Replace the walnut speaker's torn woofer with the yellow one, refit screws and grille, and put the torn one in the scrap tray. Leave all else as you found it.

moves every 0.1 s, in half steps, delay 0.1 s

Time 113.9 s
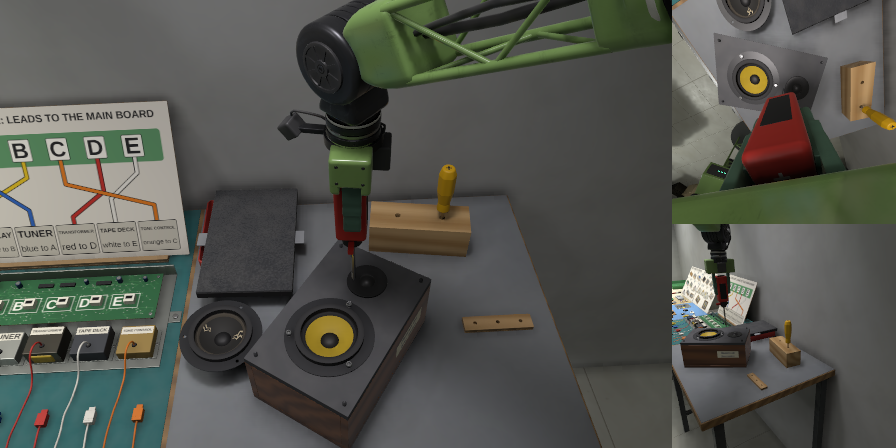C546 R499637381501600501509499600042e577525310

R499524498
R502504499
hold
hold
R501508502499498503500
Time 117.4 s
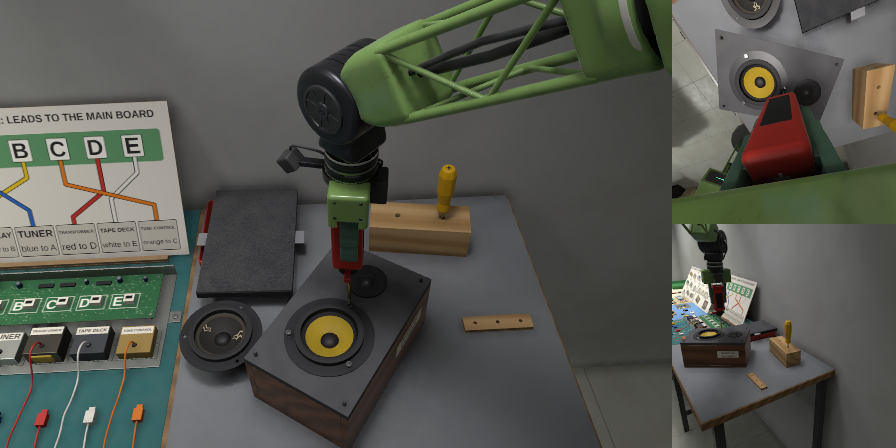C546 R499646378499600500508500600042e575527312

hold
hold
hold
hold
hold
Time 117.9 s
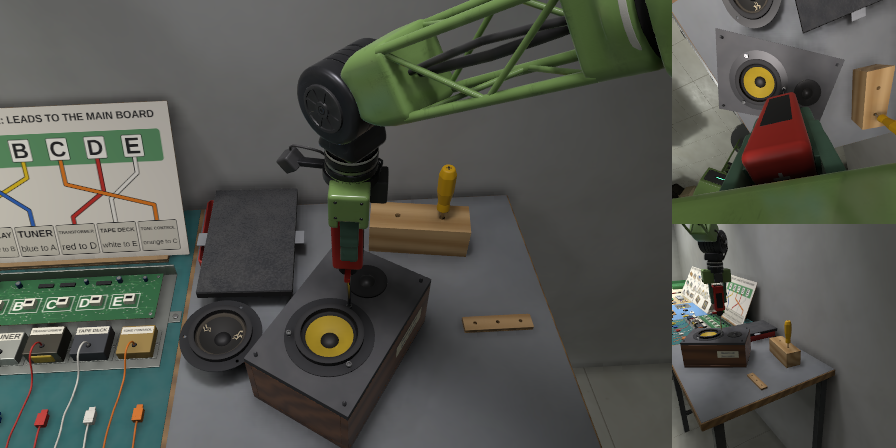C546 R499646379499600500507501600042e575527312

hold
hold
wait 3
R500514500
R500510500500500500500
R500502500500496500500
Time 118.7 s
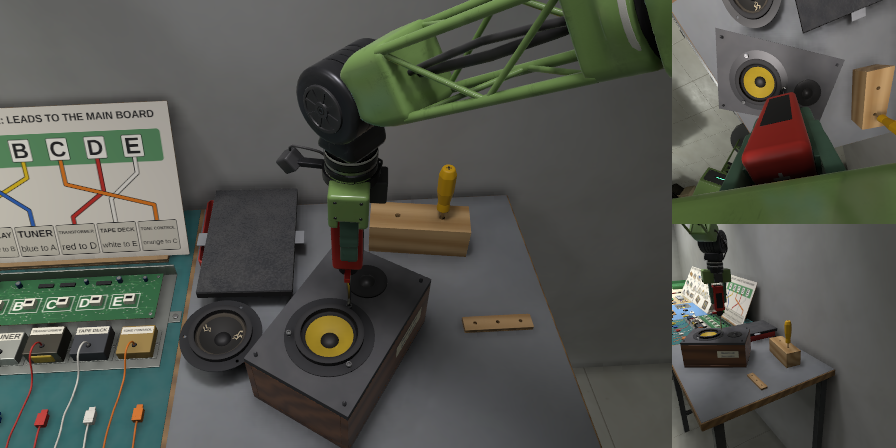C546 R499646379499600500507500600042e575527312

R500480500500496500500
R500458496
R501444472
R500452447500502500500
R502472426500504500500
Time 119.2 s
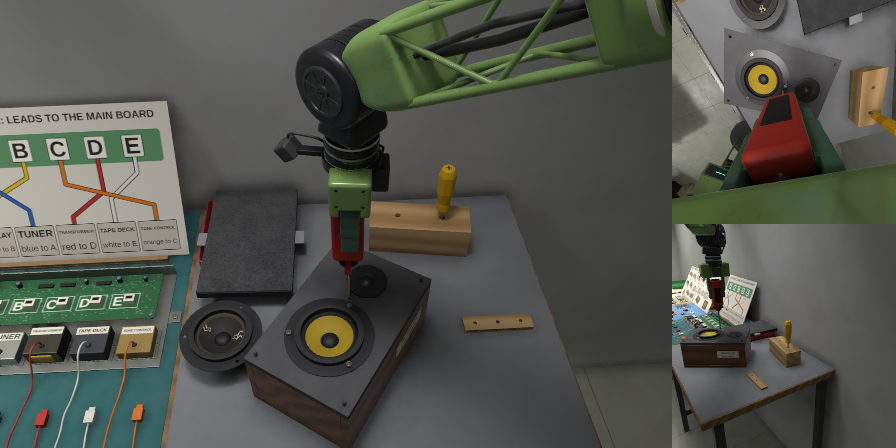C546 R499639376499600500505500600042e577524308

R501490415500504500500
R500506413500504500500
R499514425
R501526456
R499532487
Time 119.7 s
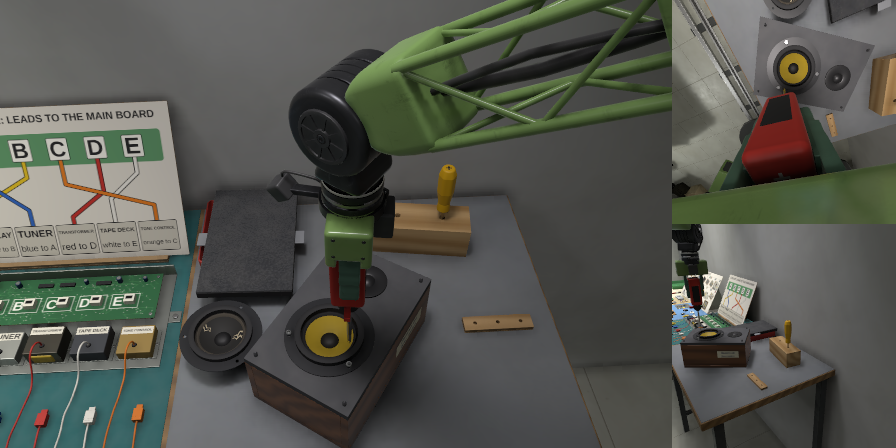C546 R498637354499600501508500600042e581518295

R501522502
R503504501500502500500
R502498499
hold
hold
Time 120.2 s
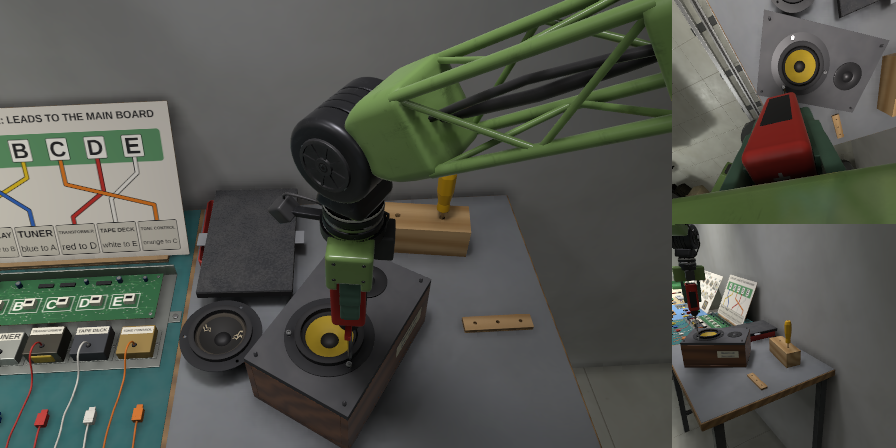C546 R499642353499600500509500600042e580519295

hold
R498506501
R498512501
R500516500
R502514499
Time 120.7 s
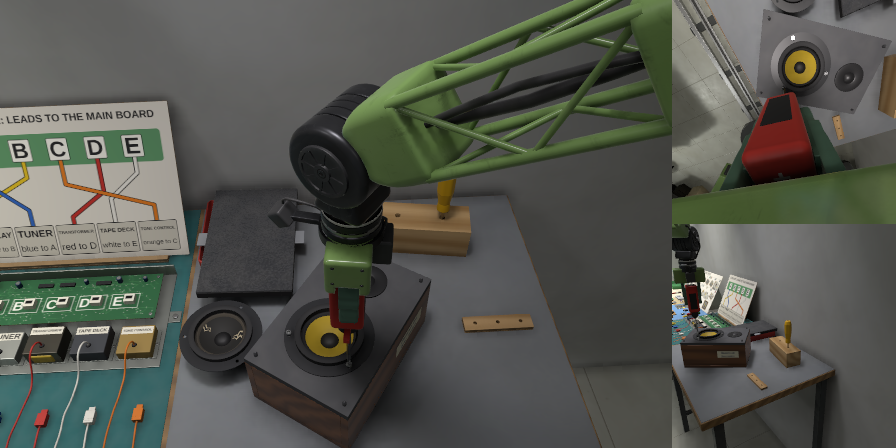C546 R498644353499600500509500600042e579519296

R500510500
R500512500
hold
R500514500
hold
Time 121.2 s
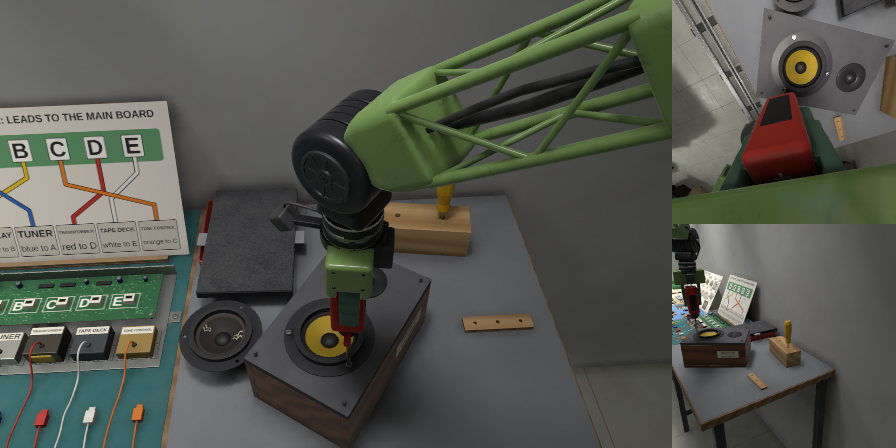C546 R498645352498600500509500600042e579519296

hold
hold
hold
R499514503
hold
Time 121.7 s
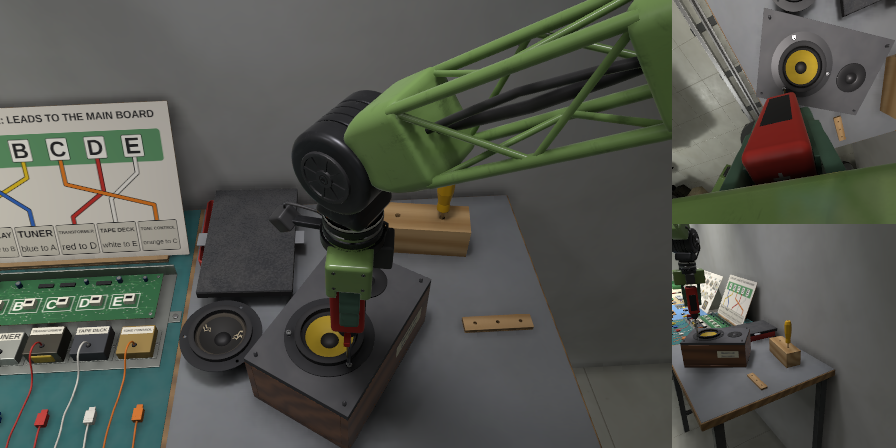C546 R498645352498600500509500600042e579520296

R500514500
R500514500
hold
hold
hold
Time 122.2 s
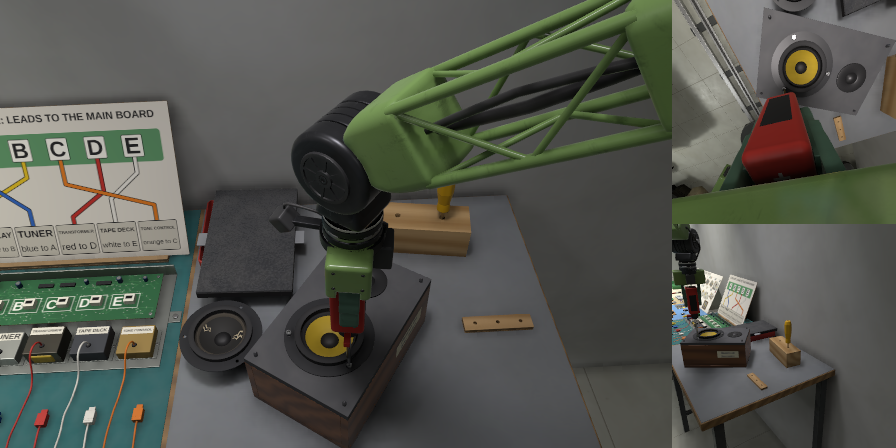C546 R498645352498600500509500600042e579520296

R501514502
hold
R500514500
hold
hold
